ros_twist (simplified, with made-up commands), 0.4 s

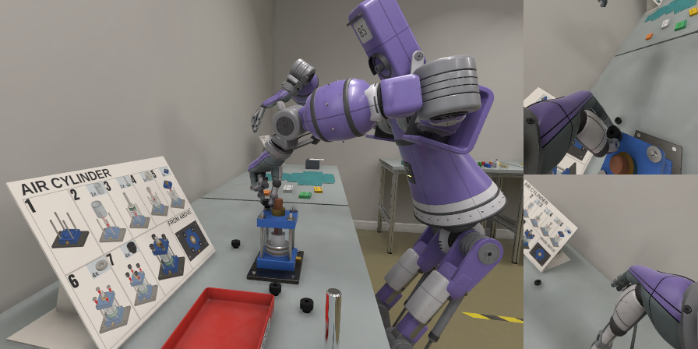R 496 -81 338, 0 0 -100, 100 0 0, 96, tips 15 -12 123, 21 106 124, 4 106 125, -13 107 122. L 509 247 161, 0 1 -100, -64 77 1, 10, tips 14 -30 124, 15 -64 125, 6 -45 63, -10 -43 56. Base. Camera 505 1025 350, 2 -99 -16, -100 -2 0

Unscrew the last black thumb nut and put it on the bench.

right_twist: {linear: {x: 0.000, y: 0.000, z: 0.000}, angular: {x: 0.00, y: 0.00, z: 0.00}}
right_gripper: {position: 0.096}
right_thumb: {thumb_x: 0.000, thumb_y: 0.000, thumb_z: 0.000}
right_index: {index_x: 0.000, index_y: 0.000, index_z: 0.000}
right_middle: {middle_x: 0.000, middle_y: 0.000, middle_z: 0.000}
right_ring: {ring_x: 0.000, ring_y: 0.000, ring_z: 0.000}
left_twist: {linear: {x: -0.001, y: 0.000, z: 0.000}, angular: {x: 0.00, y: -0.01, z: 1.40}}
left_gripper: {position: 0.000}
left_thumb: {thumb_x: 0.000, thumb_y: 0.000, thumb_z: 0.000}
left_index: {index_x: 0.000, index_y: 0.000, index_z: 0.000}
left_middle: {middle_x: 0.000, middle_y: 0.000, middle_z: 0.000}
left_ring: {ring_x: 0.000, ring_y: 0.000, ring_z: 0.000}
cmd_vel: {linear: {x: 0.000, y: 0.000}, angular: {z: 0.000}}
